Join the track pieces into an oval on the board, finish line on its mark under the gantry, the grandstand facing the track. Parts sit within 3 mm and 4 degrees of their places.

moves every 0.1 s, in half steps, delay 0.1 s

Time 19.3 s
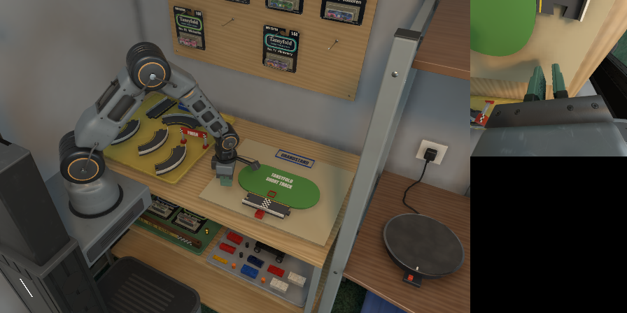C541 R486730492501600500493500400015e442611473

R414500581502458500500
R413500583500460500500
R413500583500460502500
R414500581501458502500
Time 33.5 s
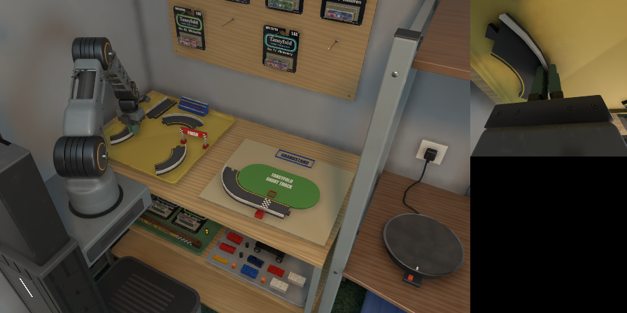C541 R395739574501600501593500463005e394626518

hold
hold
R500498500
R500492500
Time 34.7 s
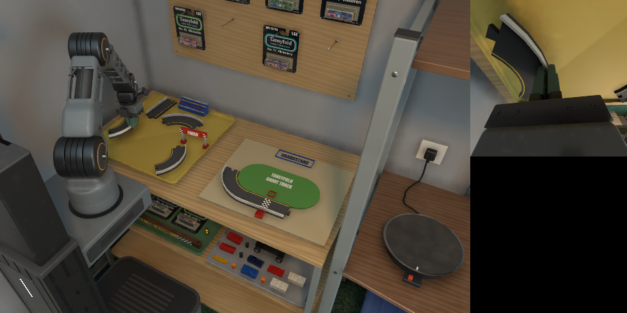C541 R395730574501600501593500463003e394621514

hold
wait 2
R515492489500492502500
R534484477500480502500
R556486462500466500500
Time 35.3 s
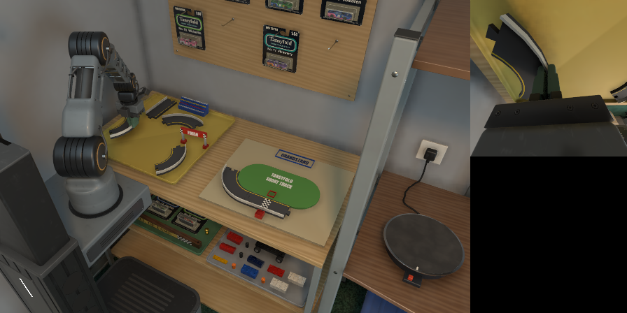C541 R399728572500600501595500470003e396619512

R574492447500454500500
R590496441500444500500
R599498437500436498500
R601500437500432498500
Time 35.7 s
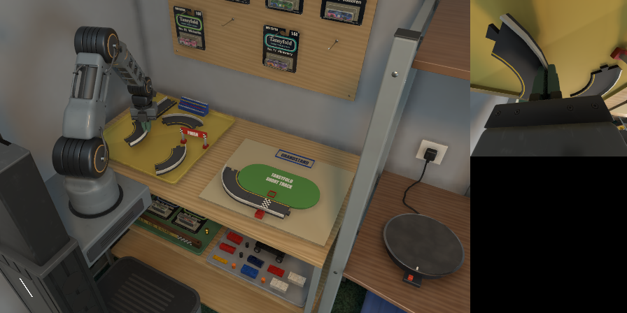C541 R418727559500600501599500511003e405613506

R602500441500432500500
R602500448500432500500
R603500454500432498500
R604500458499432498500
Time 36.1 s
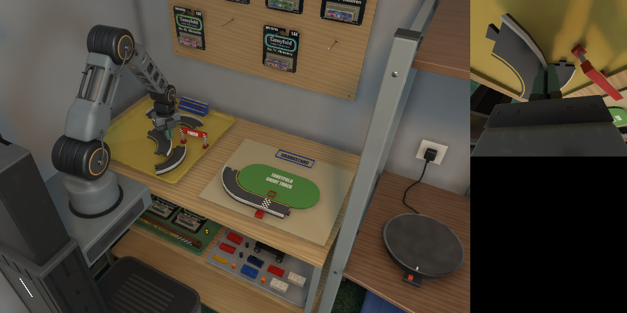C541 R440727547499600501581500559003e417612500

R605500463499430498500
R610500468500430500500
R613500471500432500500
R617500474500432498500
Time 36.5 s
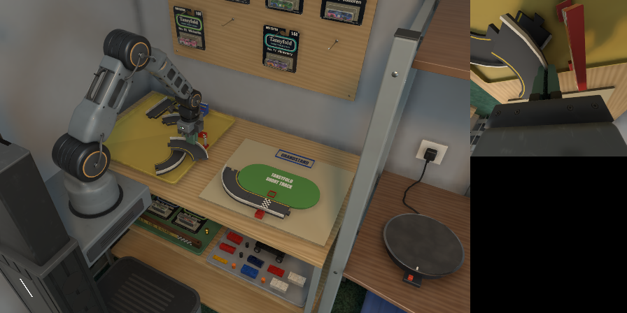C541 R464727539499600501540500592003e429615496

R620500478500432498500
R621500481499434498500
R621502481499436498500
R615506483500442500500
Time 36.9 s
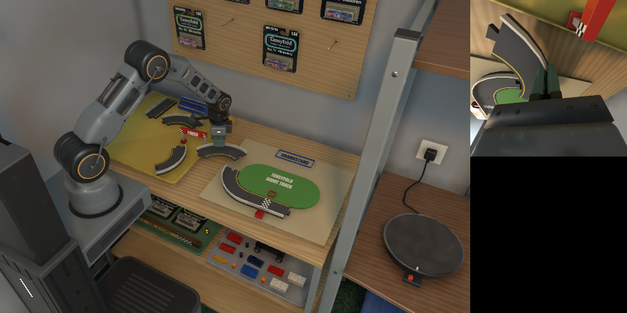C541 R491727535500600500491500600003e442623493

R604512487500450500500
R574524492500464498500
R542532495500480498500
R518526500500490498500
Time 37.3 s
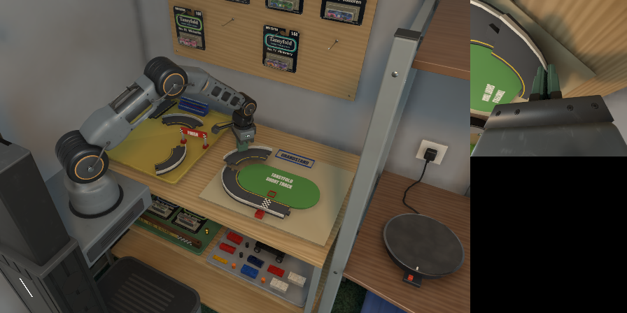C541 R507732532500600500464500593003e451634493

R506514501
hold
hold
hold
R497502497
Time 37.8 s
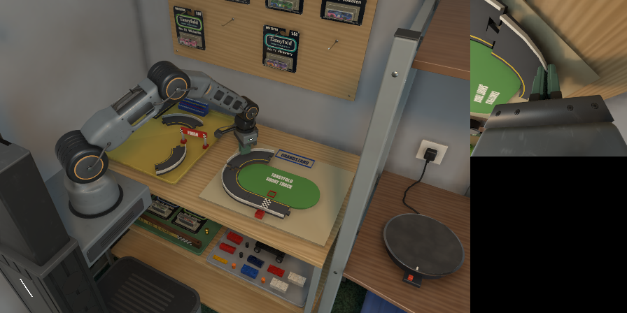C541 R508734532500600500462500593003e451636493

R496502493
R496502493
R499502498
R500506502
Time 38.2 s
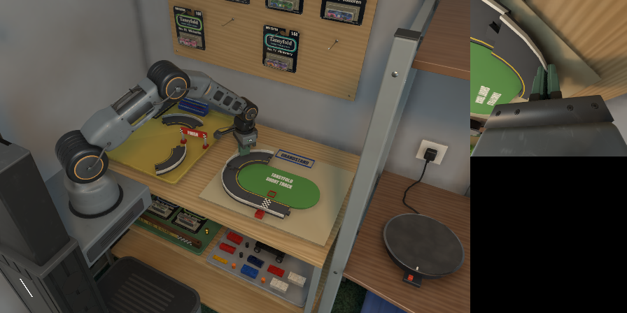C541 R507734531500600500462500593003e451635492

R500510502
R500512500
R500512500
hold
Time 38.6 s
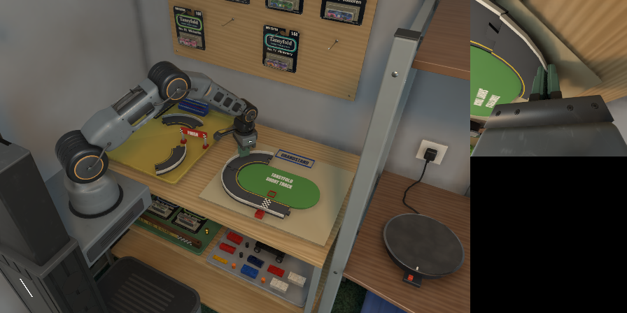C541 R507737531500600500462500593003e452637493

hold
R500500500500500500511
hold
hold
hold
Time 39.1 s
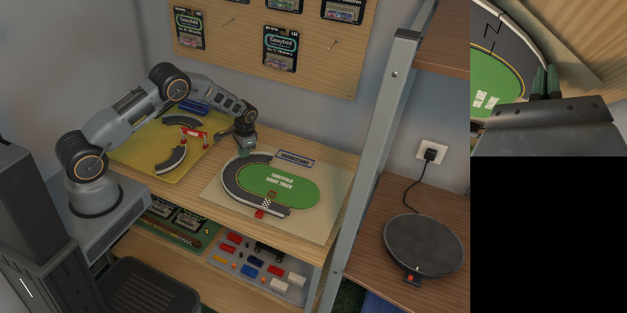C541 R507737531500600500462500593005e452637493

hold
hold
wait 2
R498480501500502500500
R492462508500504500500
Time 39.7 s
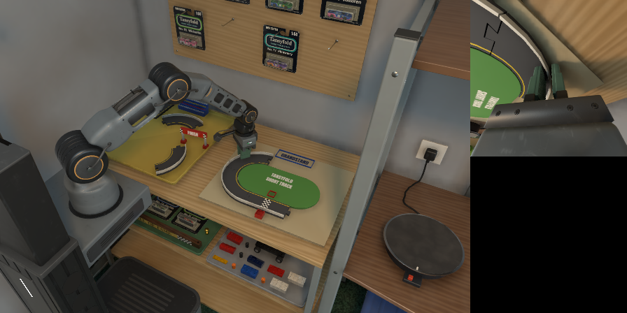C541 R507737531500600500462500593014e451636493

R471462536500514502500
R450472564499526504500
R434484583499534506500
R425492594499538506500
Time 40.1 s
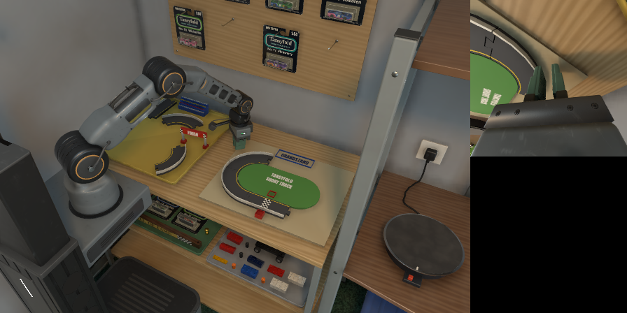C541 R499729541498600500476500597014e445633498

R422500597499540506500
R422502597499540506500
R422500597501538506500
R422498599503538507500
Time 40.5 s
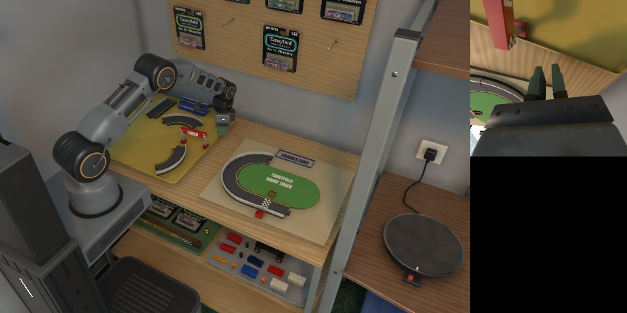C541 R482729563494600500506500600014e438637508

R420500599503540507500
R423502595501540504500
R427500592501538504500
R433500585503534505500
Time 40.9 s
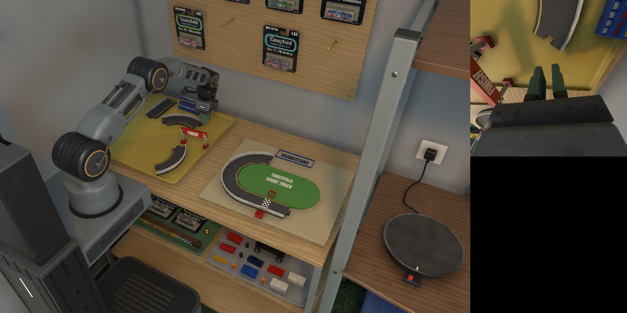C541 R465729584491599503535500594014e430646517

R445500567503528505500
R460500548503522503500
R480504526
R496506509
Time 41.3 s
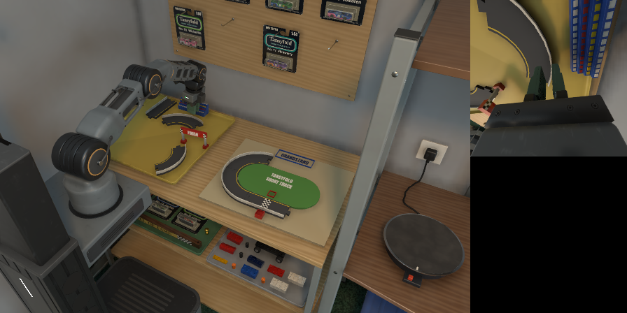C541 R454729598489599507552499585014e425653522

hold
hold
hold
hold
hold
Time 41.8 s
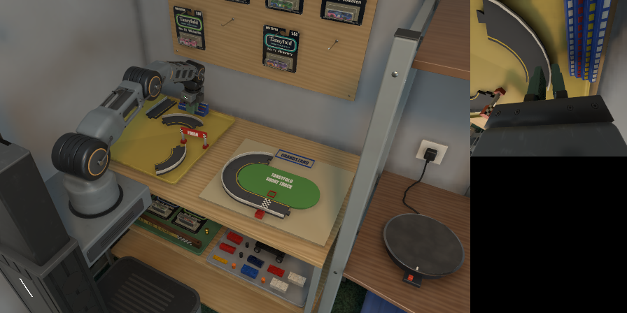C541 R454730598489599508552499585014e425653522

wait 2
R502514499
R502528500500500502500
R500532500
R500528500
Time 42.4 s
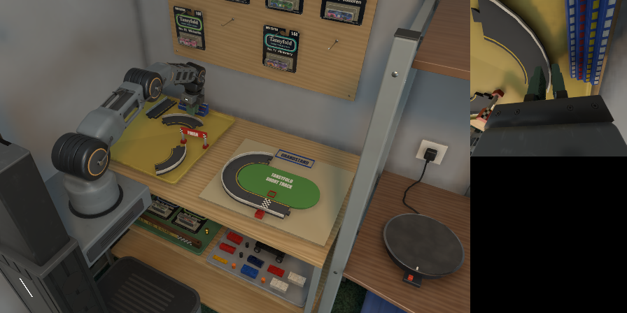C541 R454733598488599507552500585014e426657522

R500520500
R500514500
R500506500
hold
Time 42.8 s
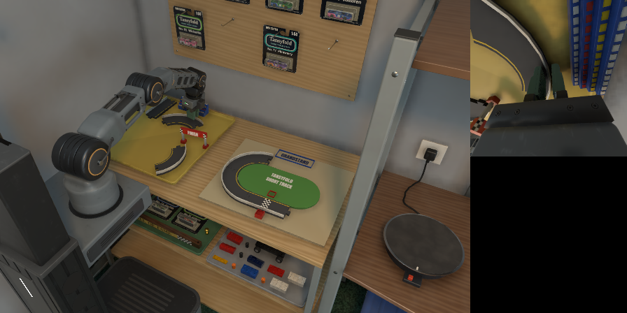C541 R454737598488599507552500585014e426660523

R500500500500500500495
hold
hold
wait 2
R500500500500500500497
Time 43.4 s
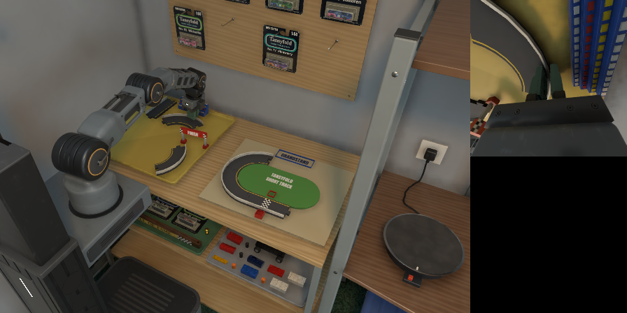C541 R454738598488599508552500585009e426660523

hold
R500500500500500500497
hold
hold
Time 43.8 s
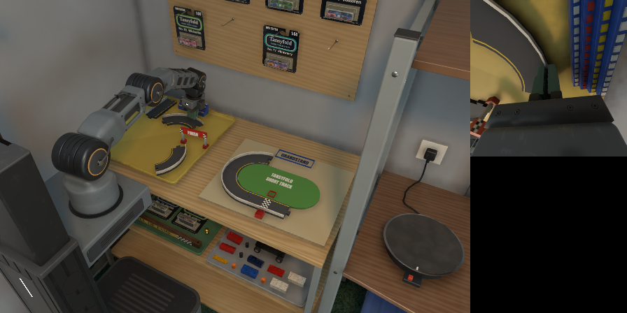C541 R454738598488599508552500585003e426660523

R500500500500500500504
R500492500
R500484500
R500474500
R500466500
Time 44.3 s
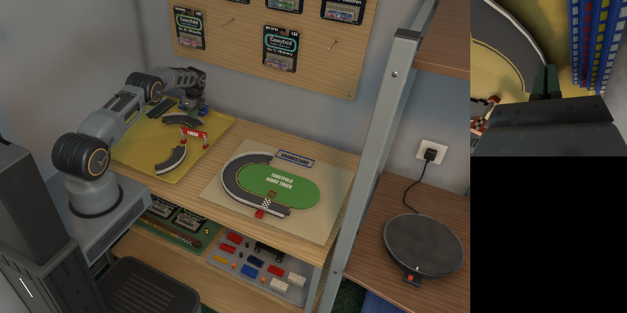C541 R454735598488599508552500585003e426657522

R500468500
R500474500
R500486500
hold
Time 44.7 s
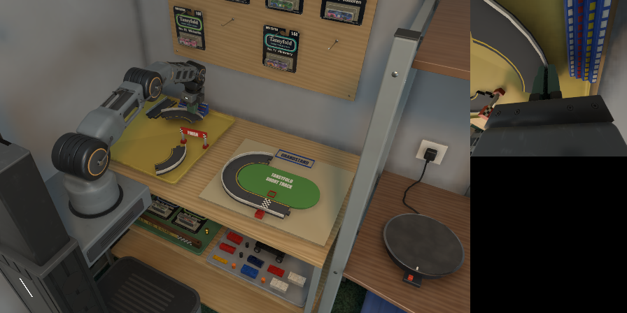C541 R454729598488599508552500585003e426654522

hold
R508482494500506500500
R519468482500512500500
R542472458500526500500
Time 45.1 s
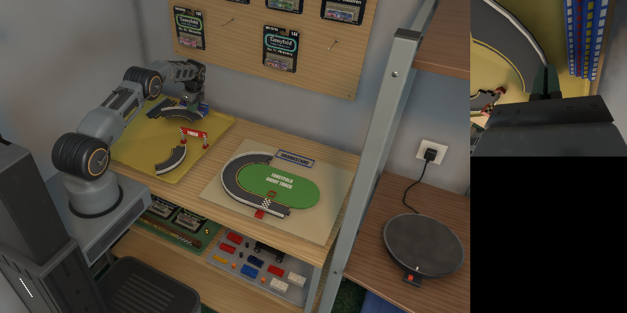C541 R455726597489599508555500583003e426650520

R563488439500540500500
R578496421500548502500
R584498413498552500500
R585498409498552500500
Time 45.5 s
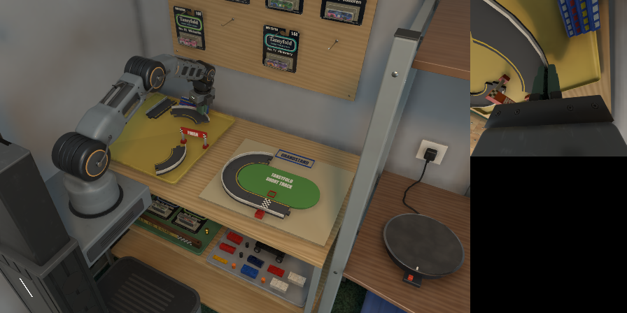C541 R470724583491599511578500562003e433638512

R583498408500552500500
R583500406500552500500
R582500404498550500500
R580500403498550500500
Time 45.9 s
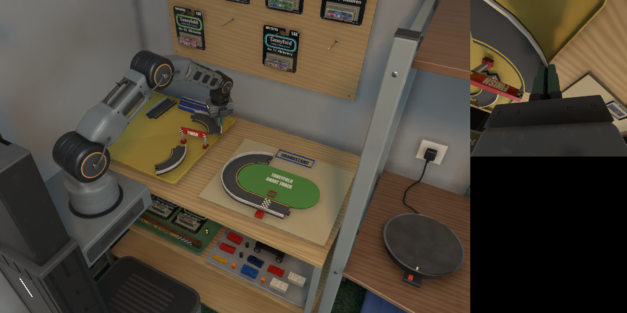C541 R488724562496599514596500527003e441631501

R578498401500550500500
R576498401500548500500
R573500398500548500500
R571500397500548500500
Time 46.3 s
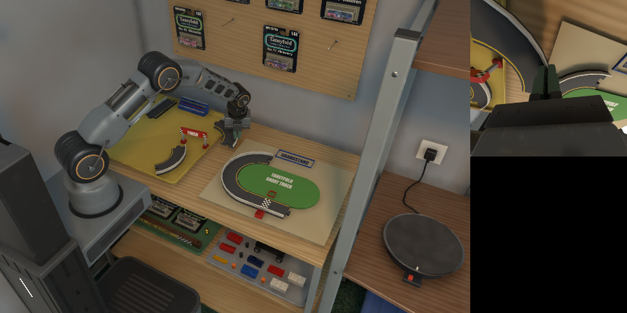C541 R505724540501599514599500489003e448628490

R569500397498548500500
R569500397498548500500
R567500394500548500500
R564500392500548500500
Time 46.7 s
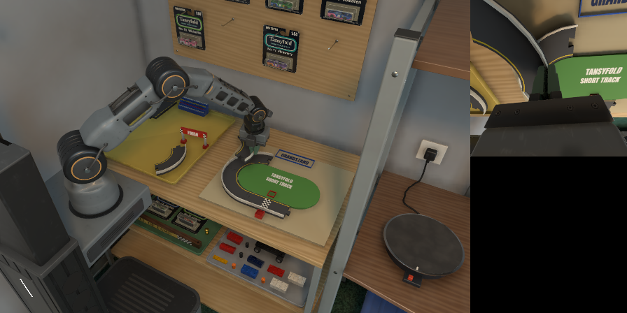C541 R521724517506599513588500453003e455629479

R562500389500550500500
R560500391499550498500
R559500388498550500500
R557498388500550500500
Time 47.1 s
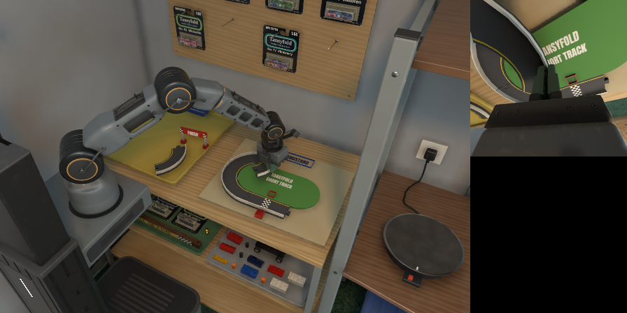C541 R535724492511599509564500423003e460632468

R555500387500552500500
R553500387500552500500
R551502387498552500500
R546508391499552498500
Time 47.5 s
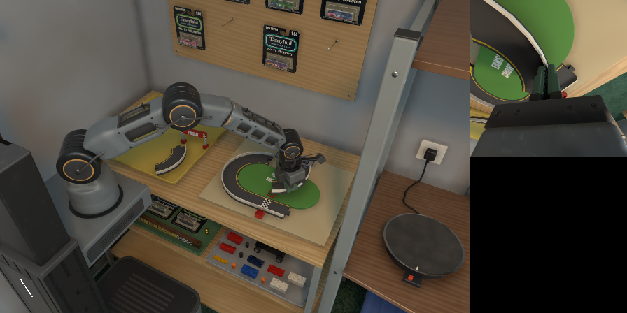C541 R547724467513599505529500404003e465639457

R539516404500546498500
R524532440500530500500
R510544476498512500500
R503534497
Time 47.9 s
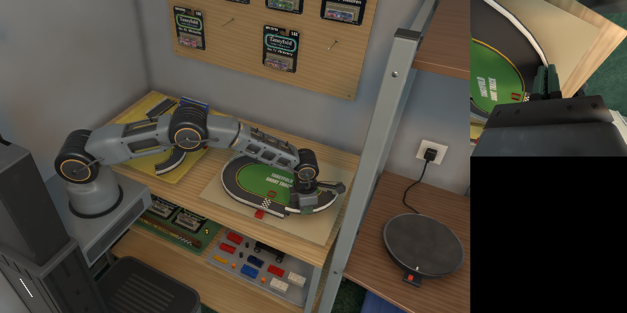C541 R554729449514599500501500400003e469649451

R502516500500500498500
hold
hold
hold
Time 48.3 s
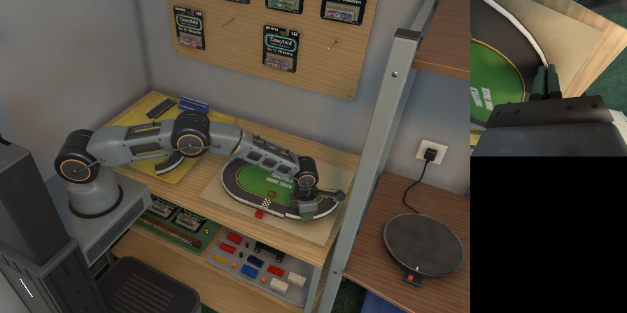C541 R554733449515599500500500400003e469650451

hold
hold
R498500500
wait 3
R495500503
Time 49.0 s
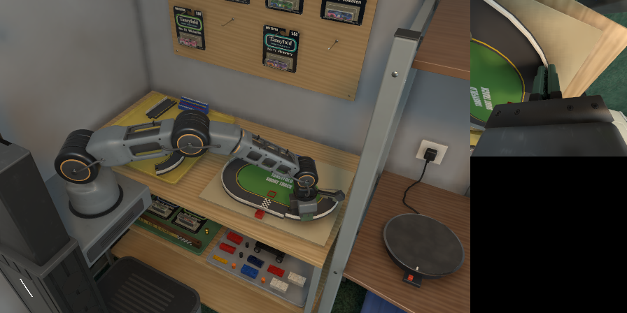C541 R554733449515599500501500400003e469650451

R493502503
R495502503
R498502501
R500506500
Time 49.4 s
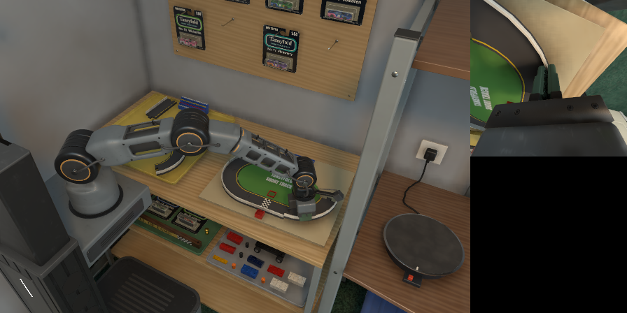C541 R553733450515599500501500400003e469649451

R500510500
R500512500
R500510500
R500506500
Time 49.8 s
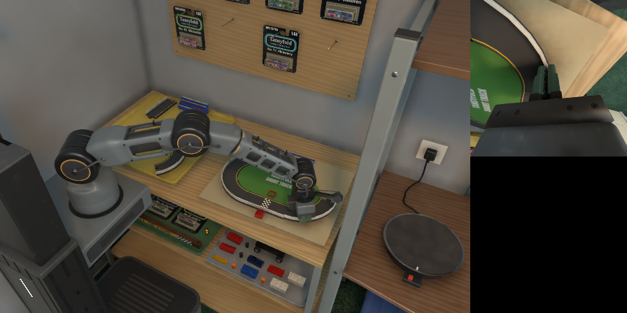C541 R553736450515599500501500400003e469650451

hold
hold
R500500500500500500511
hold
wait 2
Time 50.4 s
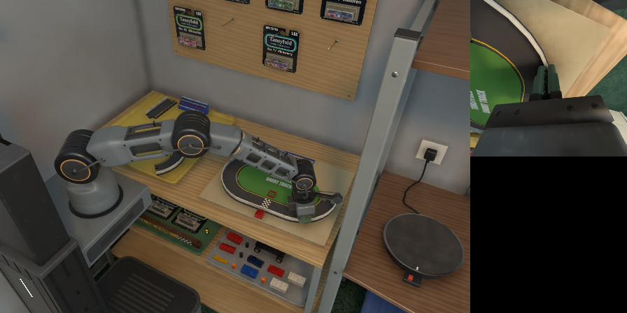C541 R553736450515599500501500400003e469651451

hold
hold
hold
hold
R500480500
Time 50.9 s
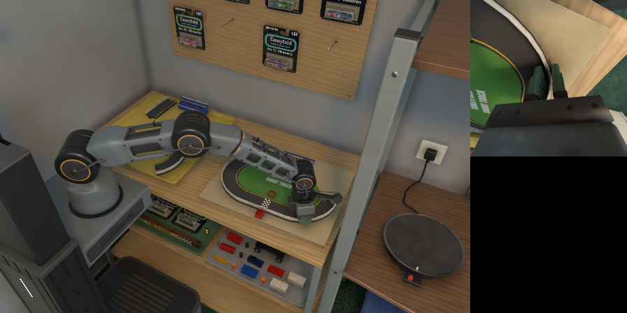C541 R553736450515599500501500400014e469651451

R495458505500498500500
R478444524500484502500
R461442546499468506500
R442450567499452506500
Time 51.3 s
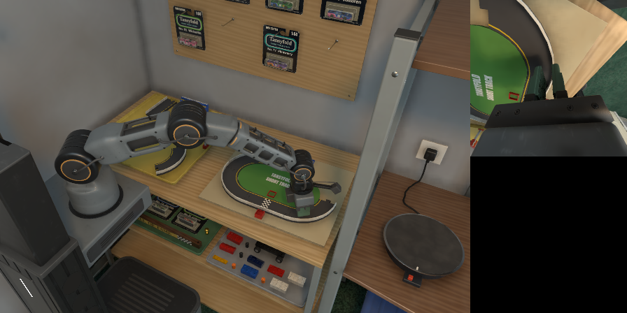C541 R548725455513599501513500401014e466639453

R428464582498442508500
R422474589498438508500
R420482590496436509500
R420490590496434509500
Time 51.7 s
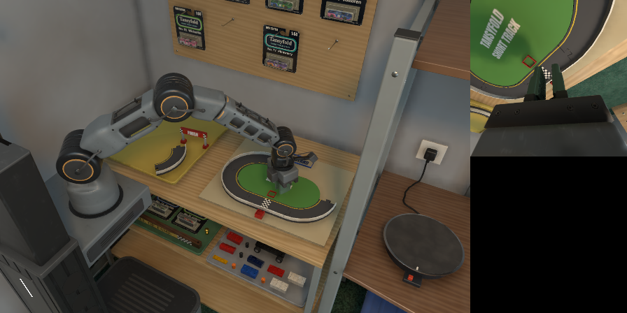C541 R532719474507600503556499417014e457625462

R420494590496434507500
R420496590495434505500
R420498590493434504500
R420500588493436504500
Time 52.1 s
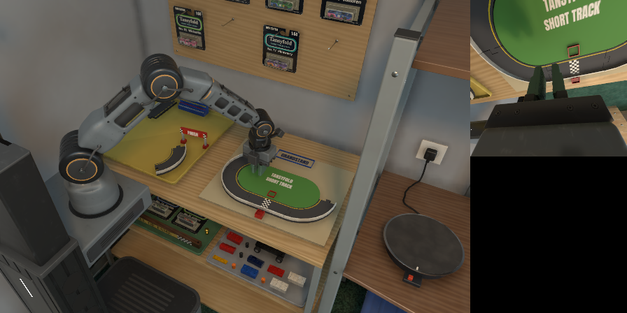C541 R514718494501600501589499455014e449618471

R420500588493436504500
R422498589491436502500
R422498589491436502500
R422500589492436500500
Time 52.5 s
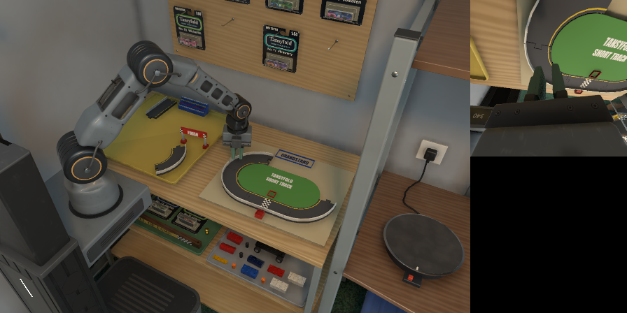C541 R496718513501600494600499503014e441615482

R423500587492436498500
R423500587492436498500
R424500589494434499500
R424500589495434497500
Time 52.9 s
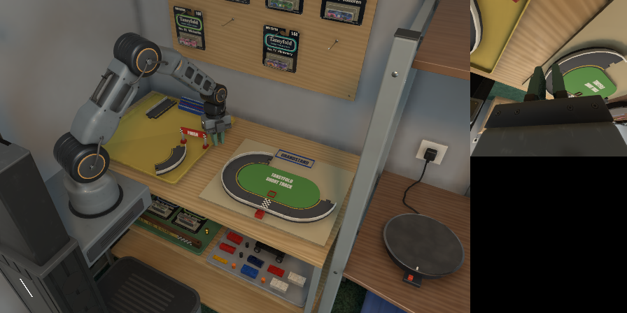C541 R479718533507599490586499551014e431614492

R424500589495436495500
R424500589495436495500
R424500589495436495500
R426500592496436493500
